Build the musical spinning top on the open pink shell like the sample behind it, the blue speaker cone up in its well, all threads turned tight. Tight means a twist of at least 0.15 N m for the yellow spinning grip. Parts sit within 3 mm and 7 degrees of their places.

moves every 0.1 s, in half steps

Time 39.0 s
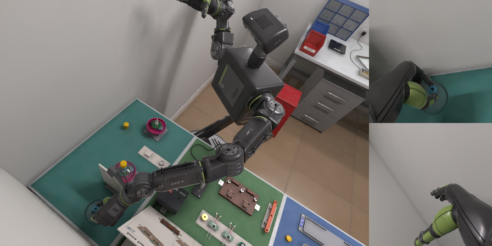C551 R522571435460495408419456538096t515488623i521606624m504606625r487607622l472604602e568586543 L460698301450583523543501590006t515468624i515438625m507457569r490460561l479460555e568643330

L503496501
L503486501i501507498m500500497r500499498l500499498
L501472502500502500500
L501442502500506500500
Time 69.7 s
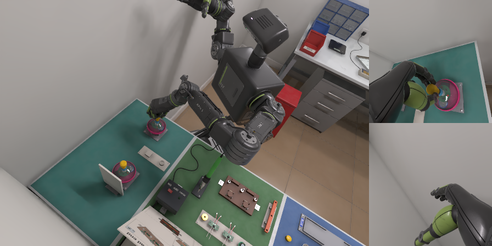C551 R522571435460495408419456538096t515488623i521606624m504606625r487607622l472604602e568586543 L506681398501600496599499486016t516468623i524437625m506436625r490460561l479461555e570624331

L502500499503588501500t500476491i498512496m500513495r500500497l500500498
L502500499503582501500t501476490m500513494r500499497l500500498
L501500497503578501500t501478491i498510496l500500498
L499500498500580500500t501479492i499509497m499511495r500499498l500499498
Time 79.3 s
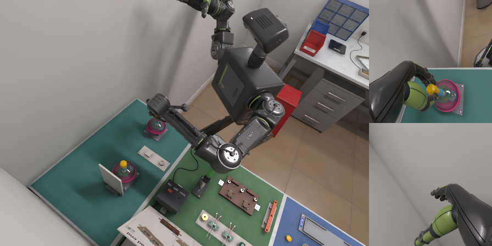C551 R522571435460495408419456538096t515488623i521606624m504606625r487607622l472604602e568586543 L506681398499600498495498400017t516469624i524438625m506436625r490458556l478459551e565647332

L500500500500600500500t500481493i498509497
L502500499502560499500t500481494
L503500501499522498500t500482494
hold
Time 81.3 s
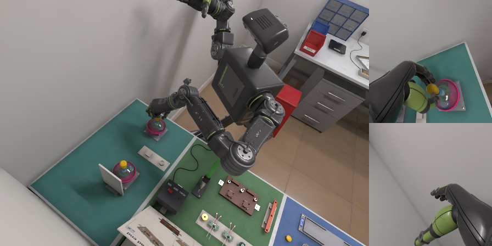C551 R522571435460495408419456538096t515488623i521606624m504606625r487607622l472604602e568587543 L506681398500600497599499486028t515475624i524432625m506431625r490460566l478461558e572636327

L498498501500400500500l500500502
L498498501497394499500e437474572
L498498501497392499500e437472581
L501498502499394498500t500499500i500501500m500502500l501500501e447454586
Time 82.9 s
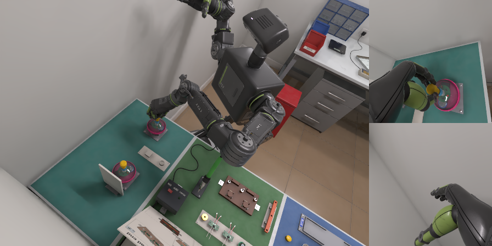C551 R522571435460495408419456538096t515488623i521606624m504606625r487607622l472604602e568586543 L506681398501600496600499491015t516468623i524438625m505436625r490460561l479460556e569628332

L502502499503594501500t501475490i498513495m500514494r500500497l500499498
L502500499503586501500t501478492i498512496m500513495r500500497l500500498
L502500499503580501500t500480493i498510497m500512496l500500498
L500502500502580499500t500482494i498509497m500511496r500499498l500499498
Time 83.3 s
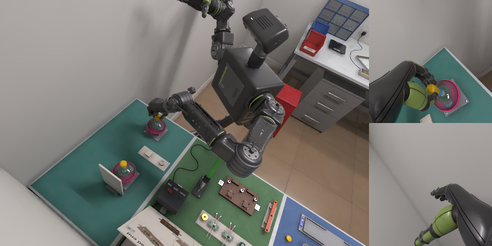C551 R522571435460495408419456538096t515488623i521606624m504606625r487607622l472604602e568587543 L506681398500600497574498432016t516468623i524438625m505436625r491460558l479460553e575633325

L500502500500582500500t500483494m500510496l500499498e484554504
L502502499500584500500t499485495i498508497m501509496r499499499e470572516
L501502497500592500500t499486496i498507498r499499499
L502502499501600497500t499484495
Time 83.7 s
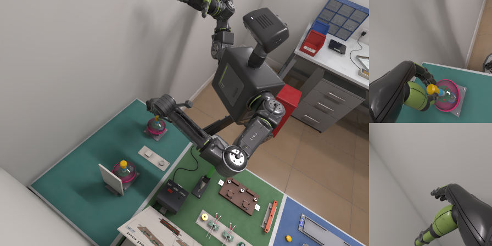C551 R522571435460495408419456538096t515488623i521606624m504606625r487607622l472604602e568586543 L506681398498600498516498401017t516469624i524437625m506436625r490459557l478459551e569645329

L500502500499606498500t500482494i499509497m500510496r500499499
L500502500499602498500t500486496i499507498m500508497
L503500501499562498500t500495499i500502499m500503499
L503498501t500501500i499499500m500499500r500501500
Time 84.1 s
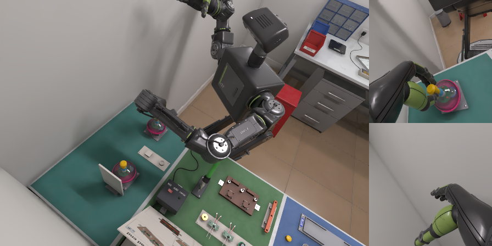C551 R522571435460495408419456538096t515488623i521606624m504606625r487607622l472604602e568586543 L506681398499600499461498408017t516469624i524438625m507436625r490458556l478459551e558647341

L503498498499500498500t500503500i500496500m500497500
L503498498500488500500t500503500i500496500m500496500
L503498501500452500500i500497500e529494461
L503498501500414500500t500501500r500500501l500500501
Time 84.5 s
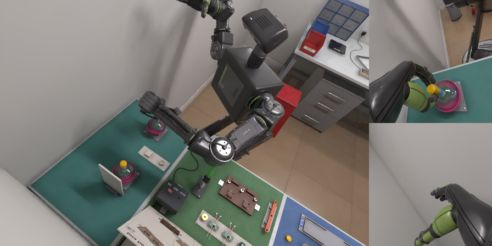C551 R522571435460495408418456538096t515488623i521606624m504606625r487607622l472604602e568587543 L506681398499600498483498401025t516473624i524433625m507432625r490459557l478459551e560647338

L503496498500396500500t499501500r500500502
L504494500500394500500t499501500i500499500r500500504l501502502
L503496501501402502500t499502500r500501503l501502503
L502496503501408502500m500499500r500500506l500501503
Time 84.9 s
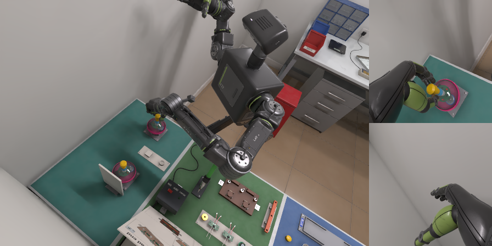C551 R522571435460495408419456538096t515488623i521606624m504606625r487607622l472604602e568587543 L506681398500600496556497417027t515474624i524432625m507432625r490460560l479461554e572643327

L502496503503414501500l500501502e522458486
L502498503503414501500i500499500l500499503e504468500
L503498501500414500500r500500502l500500503
L501500502499410498500
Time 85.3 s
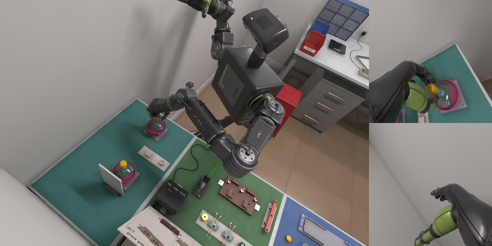C551 R522571435460495408419456538096t515488623i521606624m504606625r487607622l472604602e568586543 L507681398500600497595499468028t515475624i524431625m507431625r490460565l478460558e573636326

L498498501500404500500l500500502
L498498501500398500500r500500501
L498498501500394500500l501500501
L498498501497394499500e437478581
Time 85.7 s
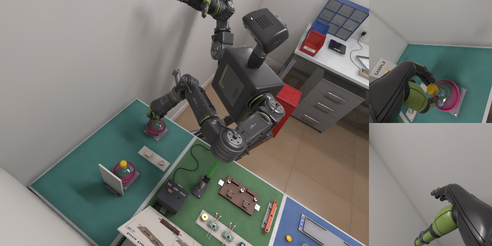C551 R522571435460495408419456538096t515488623i521606624m504606625r487607622l472604602e568586543 L506681398500600498590501543028t515475624i524431625m507431625r490460566l479460559e563632336

L500498500497394499500t500499500i500502500m500502500e446452589
L500498500497426499500t500495499m500503499r500500499e469448568
L502496499499468498500t500499500i500501500m500502500r499500500e489468534
L503498498501488497500t500497501i500503501m500504501
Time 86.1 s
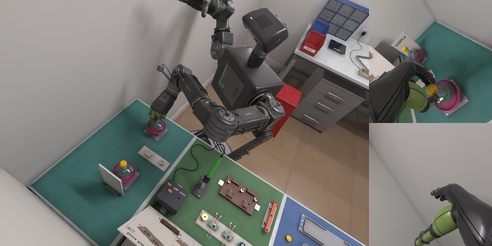C551 R522571435460495408419456538096t515488623i521606624m504606625r487607622l472604602e568586543 L506680398501600497564502577024t515472624i524433625m507433625r490460566l479460559e555624349

L503500496500494500500m500504501
L502500499500500500500t500497500i500504500m500504500
L503498501500506500500t500495498m500503498r501500499
L503500501500540500500t501487496i499506498m499506497r501500497l500500497e519492473
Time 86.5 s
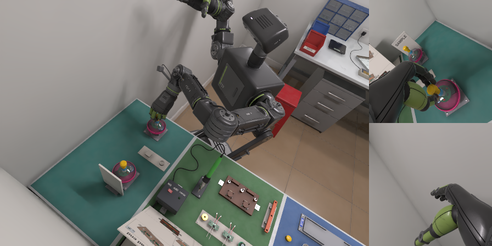C551 R522571435460495408419456538096t515488623i521606624m504606625r487607622l472604602e568586543 L506680398501600497564502577020t515471624i524436626m507436626r490460566l479460559e555624349

L502502499500582500500t501485495i499507497m499507496
L503500498502602499500t501483495i499508497m499508497r500500497
L505500497502606499500t501480493i498510497m500510496r500500497l501499498
L503502498501606502500t502474490i498513496m500513495l501499498e559528429
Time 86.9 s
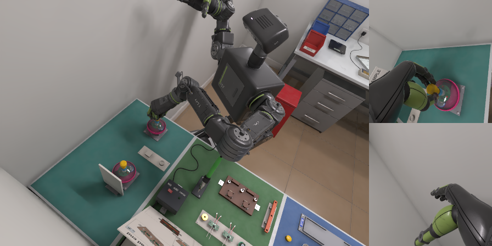C551 R522571435460495408419456538096t515488623i521606624m504606625r487607622l472604602e568586543 L506681398501600496600499509016t516468623i523437625m506436624r490460562l479460556e566626335

L503502498501600502500t502472488i498514495m500514494r500500497l501499498e554516445
L504500500503592501500t502473489r500500497l500500498
L502500499502586499500t501476490i498513495l500500498
L499500498502582499500t501478491i498511496m500512495r500499497l500500498
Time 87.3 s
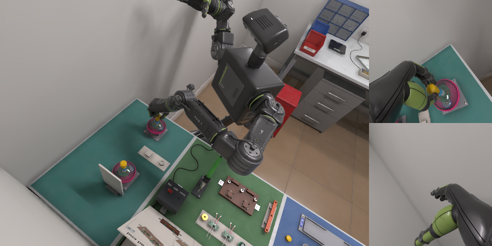C551 R522571435460495408419456538096t515488623i521606624m504606625r487607622l472604602e568587543 L506681398500600496583498444016t516468623i524437625m506437624r491460559l479459553e575631326

L499500498502580499500t500480493i498510497m500511496l500499498
L499500498501580502500t500481493i498509497m500510496r499499498e481564506
L502500499501584502500r499499499e468584516
L502502499500592500500t500482494
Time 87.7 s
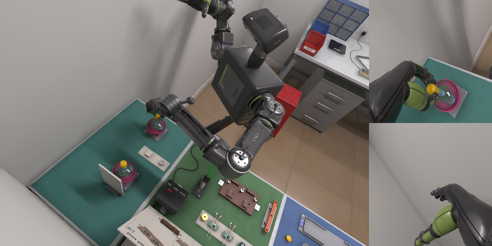C551 R522571435460495408419456538096t515488623i521606624m504606625r487607622l472604602e568586543 L506681398499600497543498410016t516468623i524437625m506436625r490459557l479459551e571643327

L502502499500602500500t500483494m500510496r500498499
L500502500500608500500l500500499
Re502500499 L500500500499602498500e438492571
L503500501497564499500t500480493
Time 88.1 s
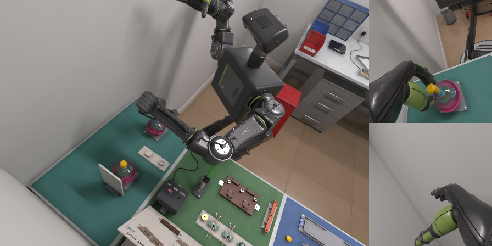C551 R522571435460495408419456538096t515488623i521606624m504606625r487607622l472604602e568586543 L506681398500600499462499407016t516469623i524437625m506437625r490457556l478458551e559647339

L503500501498522501500
L503500498
hold
Lt500484495i499507498m499508497
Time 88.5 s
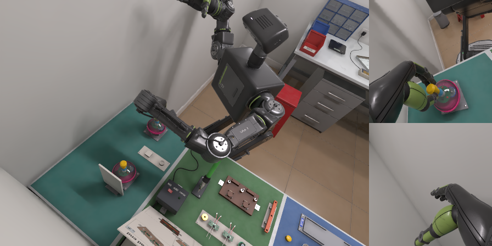C551 R522571435460495408419456538096t515488623i521606624m504606625r487607622l472604602e568586543 L506681398499600499459499409016t516468623i524437625m506436625r490457556l478458551e557647341

L502498499t500495498i500503499m500503499
L502496499500498500500t500501500i500499500m500499500
L502496499500496500500t500503500i500497500m501497500
L502496499500488500500t500503500i500497500m500497500
L502496499498452501500
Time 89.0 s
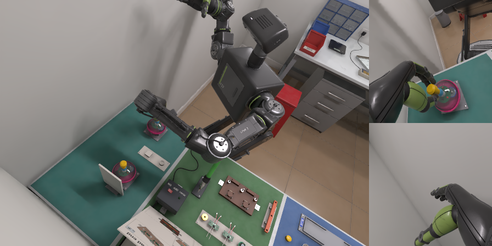C551 R522571435460495408419456538096t515488623i521606624m504606625r487607622l472604602e568586543 L506681398499600499461499408022t516471623i524435625m507434625r490457556l478458551e558646341

L503498501498414501500e552492437
L504498500500398500500t500501500i500499500m500499500r500501502l500501501
L504496500503398501500t500502500i500499500m500499500r500503503l501502505e557472446
L503496501501402502500t500502501i500498500r500501505l500501504
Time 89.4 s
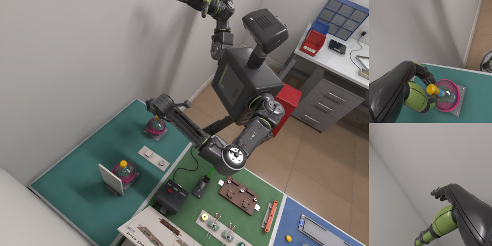C551 R522571435460495408419456538096t515488623i521606624m504606625r487607622l472604602e568587543 L506681398500600497531497405025t515473623i524433625m506432625r490458557l478460552e570643328

L503496501501410502500m500499500r500501503l500501503e537454472
L502496503501416502500r500499505l500501504
L502498503503416501500r500501505l501501504e508450502
L501500502502416499500r500501505l501500504
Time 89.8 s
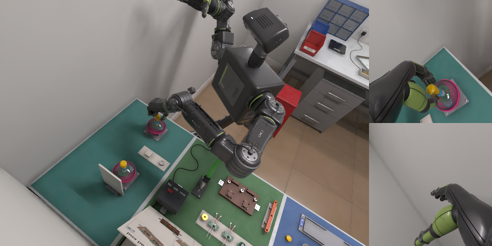C551 R522571435460495408419456538096t515488623i521606624m504606625r487607622l472604602e568586543 L506681398500600497583498444028t515475624i524431625m506431625r490459563l478461558e575633325

L501496502500414500500r500500502e481456527
L499498503500410500500r500500501
L498498501500404500500
L498500501499396498500e444470568
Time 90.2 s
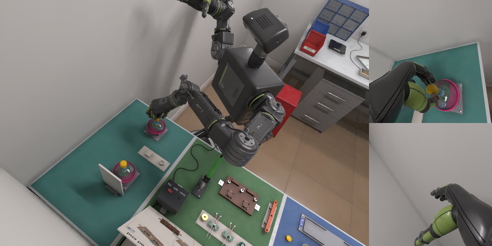C551 R522571435460495408419456538096t515488623i521606624m504606625r487607622l472604602e568586543 L506681398500600497600500508028t515475624i524431625m506431625r490460566l479461560e568626333

L498498501499392498500
L500498500497392499500
L500498500497416499500t500497499m500501500e456490570
L502498499499456498500t501489498i499504500m500504499r500500498l500500498
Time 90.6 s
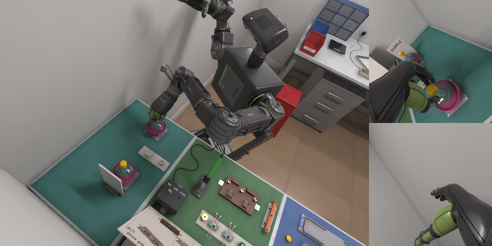C551 R522571435460495408419456538096t515488623i521606624m504606625r487607622l472604602e568586543 L506681398500600498568502573028t515474624i524431625m506431625r490460566l479461560e557622348

L503498498499484498500t500496500i500503500m500504500r499500500l500501500
L503500498500494500500i500503501m500504501r500500501l500500501
Lt499505501i500503501m500499501r500500501l500500501
L502500499499502498500t500496499i499501500m500502499
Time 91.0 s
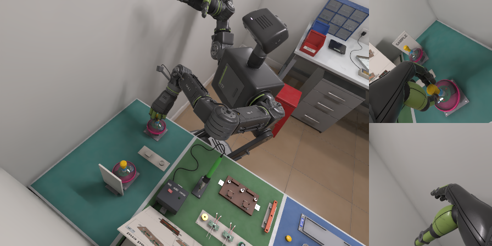C551 R522571435460495408419456538096t515488623i521606624m504606625r487607622l472604602e568586543 L506680398500600498562502578021t515471624i524435626m506434626r490460566l479461560e556622350

L502500499499528498500t501485496i499506498m500507497r500500497l501500498
L502500499500570500500t502475491i499510496m499512495l501500497
L503500498503598501500t502479493m499510496r500500497e552510421
L505502497503608501500t501479492i498510496m500511495r500500497l501500497
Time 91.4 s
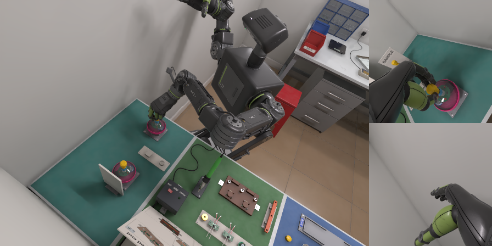C551 R522571435460495408418456538096t515488623i521606624m504606625r487607622l472604602e568586543 L506681398501600497585501552016t516468623i524437625m506435625r490460564l479461558e562623340

L505502497500606500500t501477491i498511496m500512495r500500497
L502500499500600500500t502474490i498512496m500513495r500500497l501500498e552524441
L502500499503596501500t502474489r500500497l500500498e545514457
L502500499503588501500l500500498
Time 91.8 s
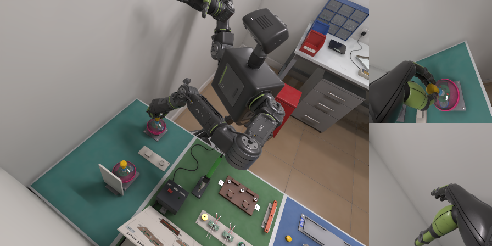C551 R522571435460495408419456538096t515488623i521606624m504606625r487607622l472604602e568586543 L506681398501600496598498478016t516467623i523437624m506436624r490460560l480461555e573627328

L502500499503582501500t501476490r500499497l500499498
L500500500501580502500
L499502498500582500500t500478491i498511496m500512495l500499499e487568498
L499502498500582500500t500480492i498510496m500511495r499499499l500499499e472586511
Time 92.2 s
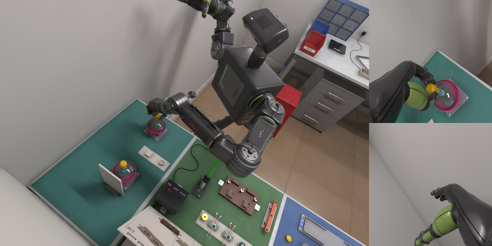C551 R522571435460495408419456538096t515488623i521606624m504606625r487607622l472604602e568586543 L506682398499600497560498420016t516467623i523437625m506435625r491459557l479460552e574637326

Re497500499 L501502497500590500500i499509497m500511496
L500502500499598498500r499499499l500499499
L500500500499606498500t500478492i499510497r500499499
L501502502500608500500t500480493i498509497
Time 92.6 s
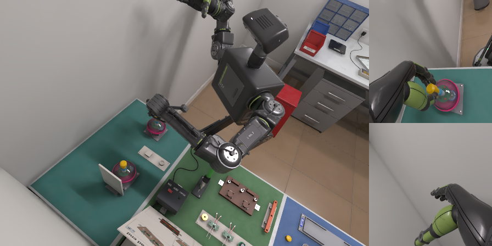C551 R522571435460495408419456538096t515488623i521606624m504606625r487607622l472604602e568586543 L506681398499600498502498400016t516467623i524437624m506435625r490458556l478459551e563647334

L501500502500576500500t500491497i499504499m500505498e455492555
L503498501t500501500i500499500m500499500r500501501
L502498499497504499500t500502500i500497500m500497500
L503496498499496498500t500503500i500497500m500497500
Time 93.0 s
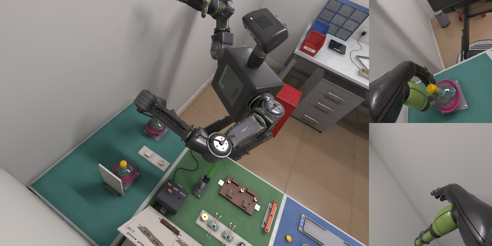C551 R522571435460495408419456538096t515488623i521606624m504606625r487607622l472604602e568586543 L506681398499600499460498408020t517470623i524435625m506434625r490459557l478459551e557646341

L502496499500464500500
L503498501498422501500t500501500i500501500e548496442
L504498500500400500500i500501500
L504496500501396502500
